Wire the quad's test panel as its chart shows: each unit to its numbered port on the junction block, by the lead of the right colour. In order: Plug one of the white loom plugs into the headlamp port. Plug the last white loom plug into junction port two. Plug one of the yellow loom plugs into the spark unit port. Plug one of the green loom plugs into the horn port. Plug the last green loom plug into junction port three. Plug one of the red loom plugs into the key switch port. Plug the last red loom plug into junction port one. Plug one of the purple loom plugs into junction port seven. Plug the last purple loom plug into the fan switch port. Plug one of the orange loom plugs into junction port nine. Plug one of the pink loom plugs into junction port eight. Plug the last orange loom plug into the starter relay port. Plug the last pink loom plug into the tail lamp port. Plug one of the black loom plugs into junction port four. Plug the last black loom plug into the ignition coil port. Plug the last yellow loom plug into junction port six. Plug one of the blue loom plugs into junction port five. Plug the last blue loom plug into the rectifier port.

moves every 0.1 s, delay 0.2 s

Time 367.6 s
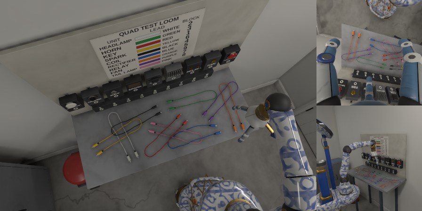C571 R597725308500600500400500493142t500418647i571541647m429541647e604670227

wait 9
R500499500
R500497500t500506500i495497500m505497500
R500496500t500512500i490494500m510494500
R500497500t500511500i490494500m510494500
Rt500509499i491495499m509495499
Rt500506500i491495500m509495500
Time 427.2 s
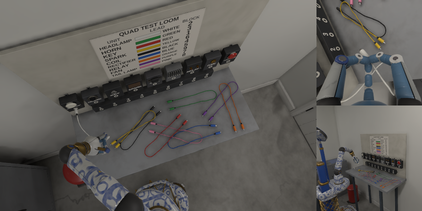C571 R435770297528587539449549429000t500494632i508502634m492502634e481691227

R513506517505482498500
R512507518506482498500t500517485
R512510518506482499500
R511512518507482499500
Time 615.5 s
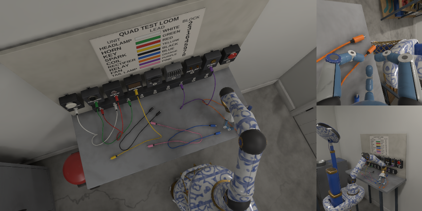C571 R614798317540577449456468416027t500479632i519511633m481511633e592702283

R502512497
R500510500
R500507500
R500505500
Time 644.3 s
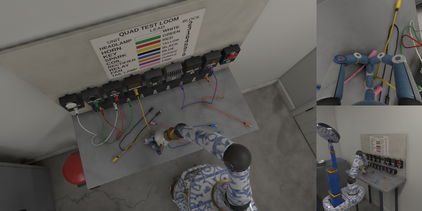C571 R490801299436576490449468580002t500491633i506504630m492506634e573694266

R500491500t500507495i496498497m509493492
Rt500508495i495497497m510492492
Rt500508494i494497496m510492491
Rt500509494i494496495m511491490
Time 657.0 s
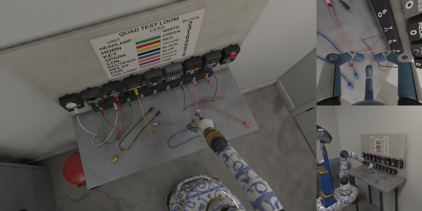C571 R551768326478571567570464561026t500479632i518510632m482510633e593684218

R501499501
R503497504502500499500
R505494509504500499500
R508491513506499498500
R511488517508498498500e502501503
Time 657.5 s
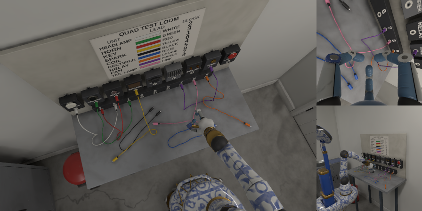C571 R553767327478570568570463561026t500479632i518510632m482510633e593684219

R514485520509498497500e502501503
R516482523511497496500e498500503
R517479524512496495500
R517478522512494494500
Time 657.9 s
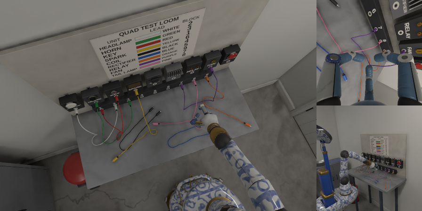C571 R558761335479562576567453558026t500479632i518510632m482510633e594684220

R518478520511493493500e494500501
R519480516510491492500e493499501
R520482511508489491500e493499500
R519485507506487490500e495500501
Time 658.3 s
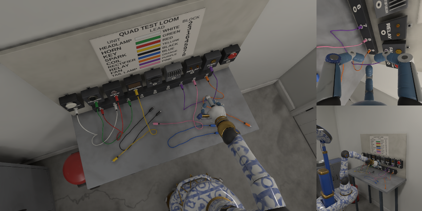C571 R565752345476551583556438554026t500479632i518510632m482510633e593684221

R508490503504482488500e501501505
R491496499502473485500e508502511
R482507492499466482500e512504516
R486520485495464480500e511506520
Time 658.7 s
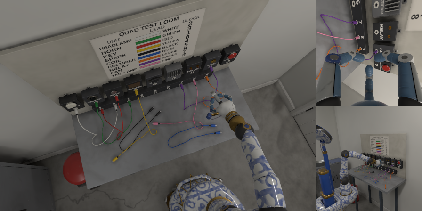C571 R570746348464549579530426560026t500479632i518510632m482510633e593684223

R497531478490465477500e509507523
R511538473486467475500e506508524
R525541471483470473500e503509525
R538540471481474471500e500509525
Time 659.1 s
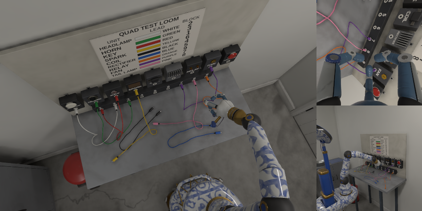C571 R566757339448570549472432567026t500479632i518510632m482510633e597687232

R549534471479478469500e497509525
R556525473478482467500e494509524
R559514476479486467500e492509523
R559503480480490468500e490508521
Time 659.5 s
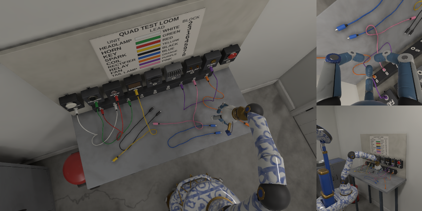C571 R585774325474596509426474562026t500479632i518510632m482510633e596691242

R555493484481493469500e489508519
R548485487484495471500e489508517
R541481490486496474500e489507514
R533479493488498477500e490506512
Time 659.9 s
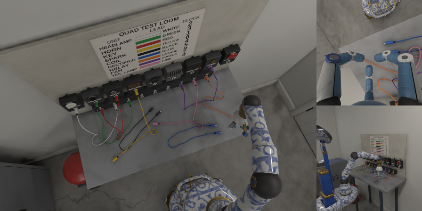C571 R611774316520596481418527551026t500479632i518510632m482510633e592694250

R524480496491499481500e491505510
R517483498494499485500
R511489498496499490500
R505495500497500494500
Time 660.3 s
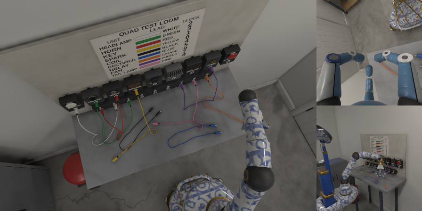C571 R626764313549581468431558543026t500479632i518510632m482510633e588696253

hold
hold
hold
hold
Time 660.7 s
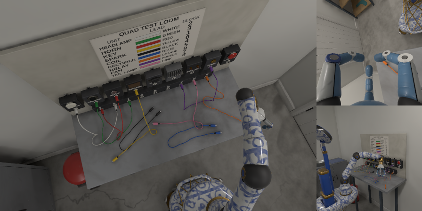C571 R628762313555576466435565540026t500479632i518510632m482510633e588696255

R500500500
R499504502
R497514507
R495527514
R493538521501499500500
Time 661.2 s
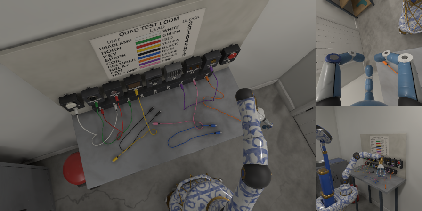C571 R628763313555576466435565540026t500479632i518510632m482510633e588698256

R492544525
R492547525
R492546524
R493540521
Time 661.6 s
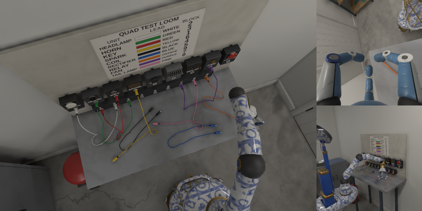C571 R625780323555576466435565540026t500479632i518510632m482510633e587708268

R494530516
R497517509
R499507504
hold
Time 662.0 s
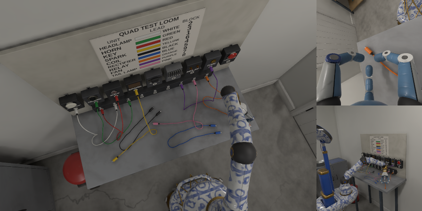C571 R622796331555576466435565540026t500479632i518510632m482510633e586717277

hold
hold
R508502495500499501500
R515505491
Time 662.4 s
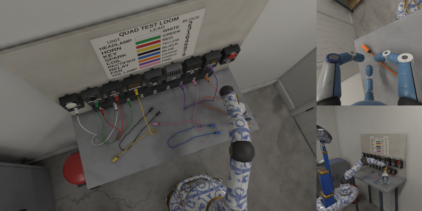C571 R622797331555577467435564540026t500479632i518510632m482510633e586717277

R515509491500499500500
R510511494500499500500
R506512496
R502511498
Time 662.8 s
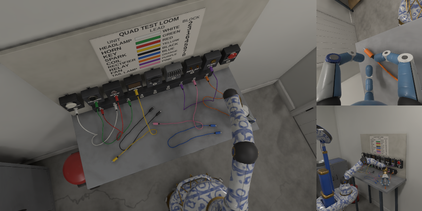C571 R627801328555577467434564539026t500479632i518510632m482510633e588716276

R500509500
R499507500
R500504500
hold
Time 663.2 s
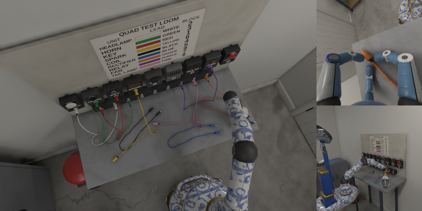C571 R628804328555577468434564539025t500479632i518510632m482509632e589717276

Rm500502500
Ri500502501
Rt500503501i498501501m503501501
R501503499t500505501i496499501m504499501
R502503499t500505500
R503503499t500505499i495499500m505499500
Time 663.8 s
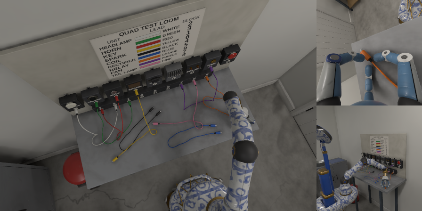C571 R628805328554577468433563540022t500482633i517508633m483508633e589717276

Rt500504500i495499500m505499500
R501502499t500504500i495499500m505499500
Rt500504500i495499500m505499500
Rt500499500i495499500m505499500
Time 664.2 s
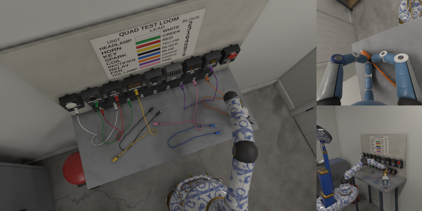C571 R628805327555577468433563539010t500487633i512506633m488506633e589717276

R500501500i495498500m505498500
R500494500t500500499i499500500m501500500
R500485499t500505498i495498496m505498496
R500478499t500505498i494498495m506497495
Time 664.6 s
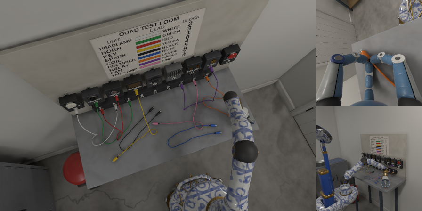C571 R628804327555577467434564539006t500487632i509505634m491505634e589717276

R500475500t500505498i493497495m507497495
R500482500t500504498i492496494m508496494
R500491500t500505498i491496494
R500497500i490496493m510496493
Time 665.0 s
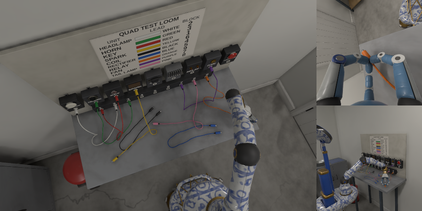C571 R628795327555577468434564539002t500492630i509504633m491503633e589713273

Rt500504498
Ri489495492m511495492
Rt500505497i488495491m512495491
Ri487495491m513494491
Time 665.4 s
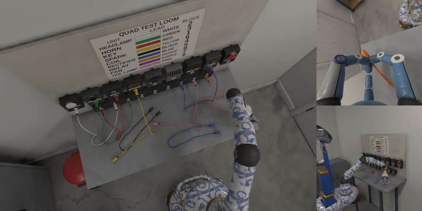C571 R628794327555577468434564539001t500493630i509503633m491503633e589713273

Rt500506497i487494490m514494490
R497494501499497501500t500506496i486494489m514494489
R492483503497491502500t500507496i485493488m515493488
R487473503496487503500
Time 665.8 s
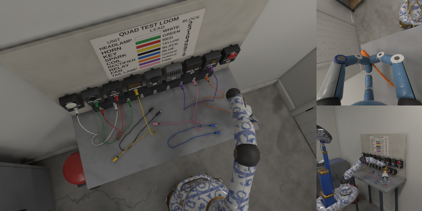C571 R628793327555577468432564538001t500493630i509503633m492503633e589712273

R485469503496485504500t500508495i484492487m516492487
R484470504495484504500t500509494i483492485m517492485
R484471504494483503500
R484474504494483503500t500510493i482491484m519491484
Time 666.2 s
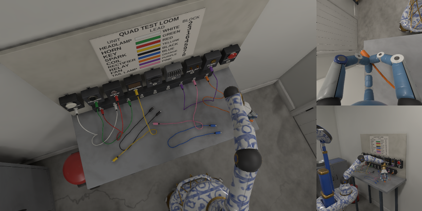C571 R622781329557578476423561517001t500493630i509503633m492503633e586706267

R484477503494483502500
R484480503493483501500i480490483m520490483
R484483504493483501500t500511492i480490482m520490482
R484486504493483500500i479490481m521489481
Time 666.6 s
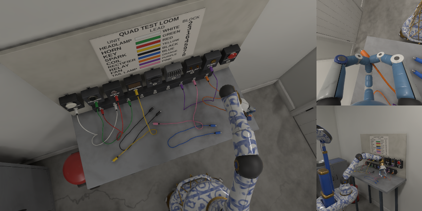C571 R615770331560578484420559490001t500494630i509503633m492503634e584702262

R484489503493483499500t500512491i478490480m522489480
R484491504494483499500t500513490i478489479m522489479
R484493504494483499500i477489478m523489478
R484494504494483498500t500514489m524488477
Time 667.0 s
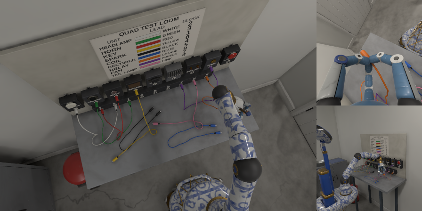C571 R608765333564577492427558464000t500494631i509503634m492503634e582700259

R484495504494483497500i476488477m524488476
R484496504494483497500i476488475m525487475
R484497504495483496500t500515488i475488475
R484497504495483496500m525487474
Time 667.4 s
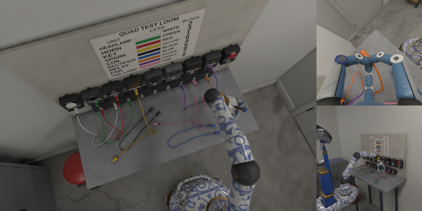C571 R601763335568574502442556441000t500494631i509503634m492503634e579698257

R484497505495483496500
R484498505496483495500i475487474
R484498504497483495500
R484497504497483495500
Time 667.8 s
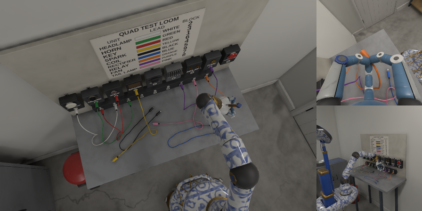C571 R594762337570569515463554425000t500494631i509503634m492503634e577696254

R484498504497483494500
R485498504497483494500
R485498505498483494500
R484499505499483494500
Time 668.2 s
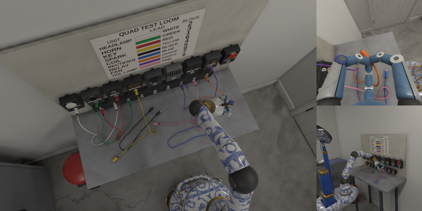C571 R586760340570564531489552416000t500494631i509503634m492503634e575694250

R484499506499483494500
R484499506500483494500
R484500507500483493500
R483500509501483493500
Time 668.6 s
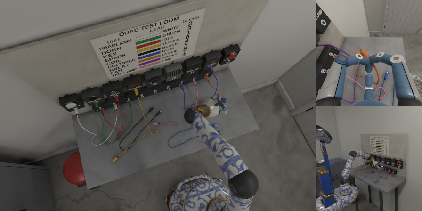C571 R579760343566558548516551416000t500494631i509503634m492503634e574692247

R483499511501483494500
R483499512501482494500
R482500513502482494500
R481500515503483494500
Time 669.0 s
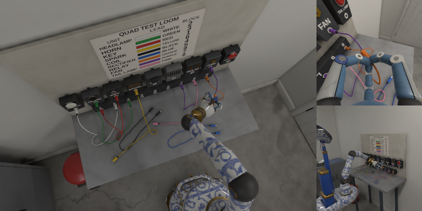C571 R571760348557551564542549424000t500494631i509503634m492503634e574692245

R481500517503483494500e503501503
R482500518503482494500
R482499520504482494500
R481499522504484495500
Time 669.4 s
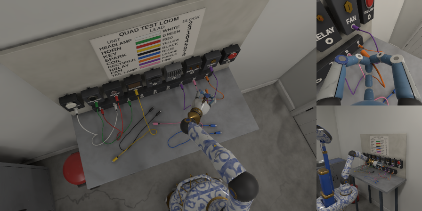C571 R563759355543543579565547440000t500494631i509503634m492504634e574692246

R482501525504486497500
R485502527503490498500
R489503527502495499500
R492503522
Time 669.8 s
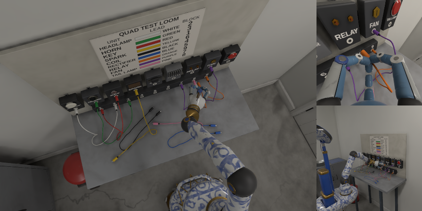C571 R554760366528537588578545456000t500494631i509503634m492504634e573695251

R496502513501499500500
R499500505
R500499502
hold
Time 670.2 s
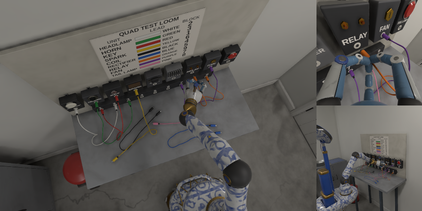C571 R552761372527536589579545458000t500494631i509503634m492504634e572698256

hold
hold
R499499504499501500500
R497499507498503499500
R495500508497503499500
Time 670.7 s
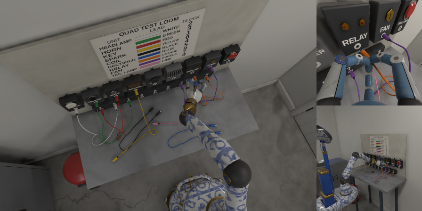C571 R552761373527536589579545458000t500494631i509503634m492504634e572699256

R495500507498502500500
R498500506499501500500
R499501505
R499502504
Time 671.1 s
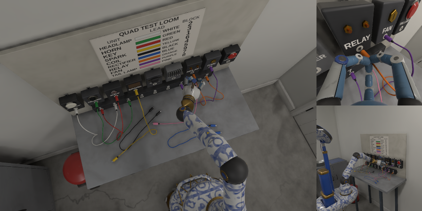C571 R550761376530539587578543454000t500494631i509503634m492504634e570701259

R499502504
R499501504
R499500503
R499499503
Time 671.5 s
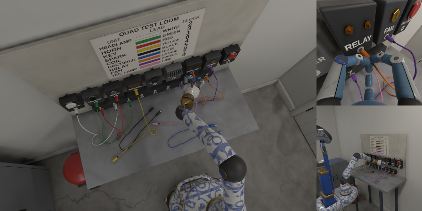C571 R550761378531539587578542454000t500495630i509504634m492504634e570702261

hold
hold
hold
R498500504
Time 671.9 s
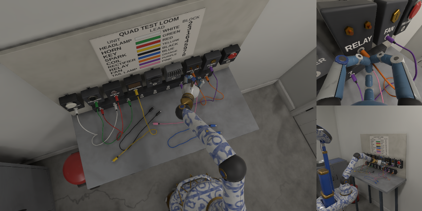C571 R550761378531539587578542454000t500495630i509504634m492504634e570702261

R497500506
R497500507500500500500
R497500507
R497500507m526486474
R498501506
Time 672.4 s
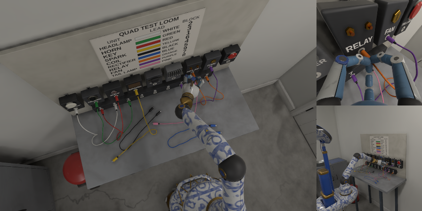C571 R549761378531539587578542453000t500495630i509504634m492504634e569703261

R499500505
R499501506t500514488
hold
R499501505
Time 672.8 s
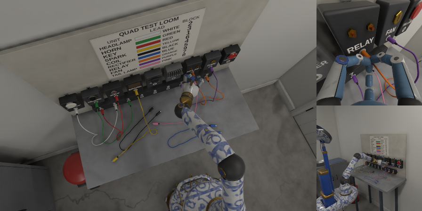C571 R549761379531539587578542453000t500495630i509504634m492505634e569703262

R499501503
R500501501
R501501500
R501501500
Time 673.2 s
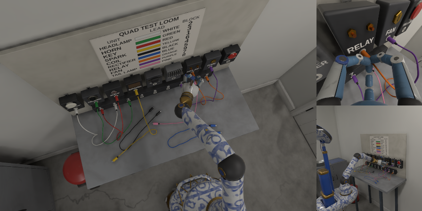C571 R549761379531539587578542453000t500495631i509504634m492504634e569703261

hold
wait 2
Rt500512489i477488476m523487476
R500500500t500502496i489494488m511494488
Rt500489502i504503496m496503496
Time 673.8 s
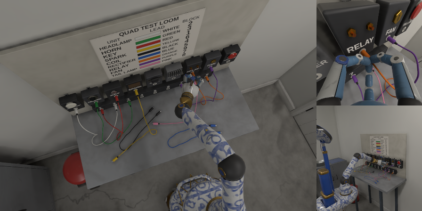C571 R549761379531539587578542454000t500495631i509504634m492504634e569703261

Rt500485504i509507499m490507499
Rt500484504i511509500m489509500
Ri508506502m492505502
Rt500498500i503502501m497502501
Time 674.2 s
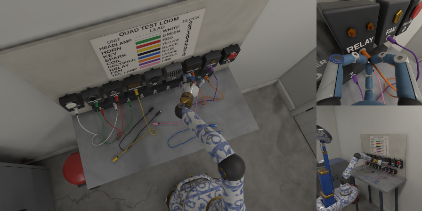C571 R549761379531539587578542454021t500480633i516509632m484509632e569703261

Rt500501499
R500499499t500502499
R501499498
R501499497
R500499495
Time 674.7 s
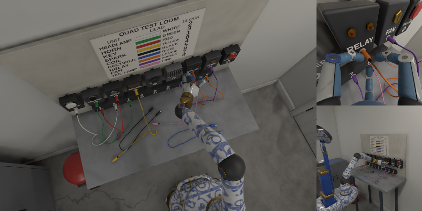C571 R549761379531539587578542454027t500479633i519511633m481511633e569703261

R498497491
R495494487
R493492485
R492491485
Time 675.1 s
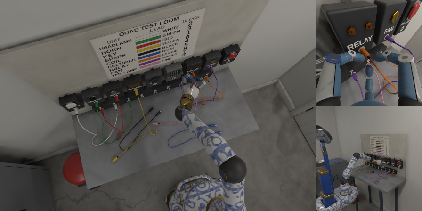C571 R548759375530539587578542454027t500479633i519511633m481511633e569700258

R493492489
R496495494
R499499498
hold
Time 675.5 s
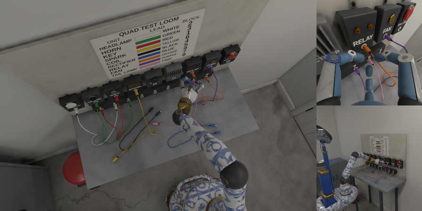C571 R545756370530539587578542454027t500479633i519511633m481511633e569698255

hold
R501492498
R502485495
R502478492
R503475492
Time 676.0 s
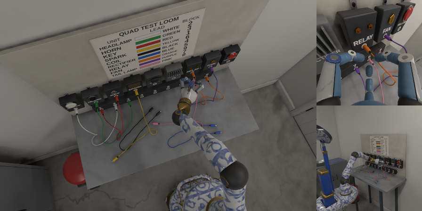C571 R546754369531539587578542454027t500479633i519511633m481511633e570697253

R503476493
R502480494
R501487496
R500492498
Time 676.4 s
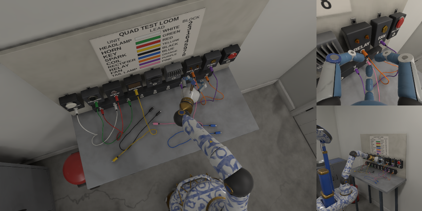C571 R547744366531539587578542454027t500479633i519511633m481511633e571693247

R500497499
hold
hold
hold
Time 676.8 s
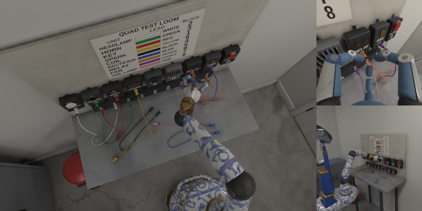C571 R547741365531539587578542454027t500479633i519511633m481511633e572692246

hold
R501502499500502503500
R503505498500504507500
R505509497500507512500
R506513495499511517500
R507517493499514521500
